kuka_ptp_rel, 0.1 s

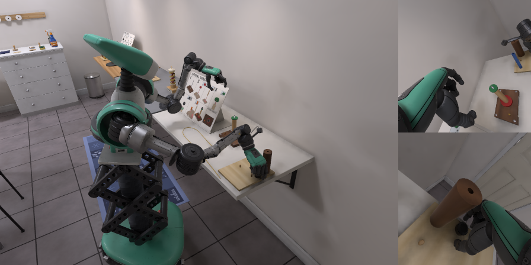R joints 75 28 -76 76 34 -97 103, 619 -204 30, 0 -1 -100, 51 -86 1, 31, tips 15 15 124, 15 78 126, 7 44 74, -10 40 66, -21 39 60. L joints 46 29 3 127 48 -103 4, 497 223 307, 31 -8 -95, -86 40 -31, 43, tips 15 -7 120, 15 -87 121, 6 -43 75, -10 -40 66, -21 -39 60. Torso joints 230. Base. Camera 295 -1117 840, 5 85 -52, 100 -9 -4

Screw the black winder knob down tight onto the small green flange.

R: PTP_REL {A1 -0.01, A2 -0.02, A3 -0.14, A4 0.06, A5 -0.24, A6 0.17, A7 -0.02}
R: GRIP(30.1)
R: SET_thumb({thumb_x 0.0, thumb_y 1.5, thumb_z 0.0})
R: SET_index({index_x 0.0, index_y -1.5, index_z 0.0})
L: GRIP(44.0)
